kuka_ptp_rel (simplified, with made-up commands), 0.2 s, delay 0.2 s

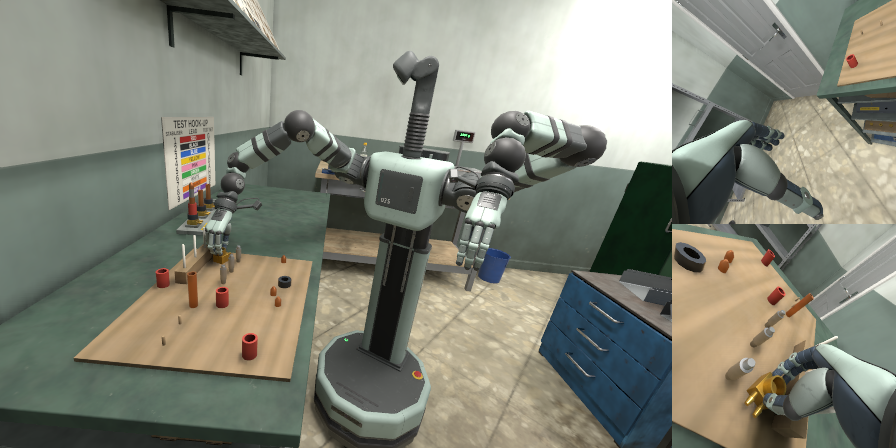R joints 122 7 -46 92 -58 2 -26, 537 -372 47, 0 0 -100, 94 34 0, 19, tips 13 22 104, 20 54 106, 5 54 105, -9 34 51. L joints 152 49 50 110 65 -8 -33, 504 267 242, 0 0 -100, -100 0 0, 81, tips 13 10 103, 18 -89 104, 3 -89 105, -11 -90 102. Torso joints 705. Base. Camera 1087 291 455, -83 -44 -34, -50 86 11

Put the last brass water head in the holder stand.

R: PTP_REL {A1 0.40, A2 -0.06, A3 -0.17, A4 0.00, A5 -0.11, A6 -0.37, A7 0.14}
R: GRIP(4.1)
R: SET_ring({ring_x 0.0, ring_y 1.2, ring_z -1.3})
